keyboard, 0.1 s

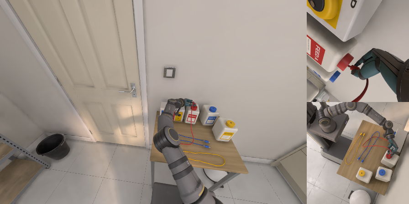R 317 505 608, 96 22 -15, 14 8 99, 3, tips 12 28 104, 13 49 105, 6 37 53. Base. Camera 699, 0 62 78, 100 0 0

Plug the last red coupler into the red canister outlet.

> a1 f2 x2
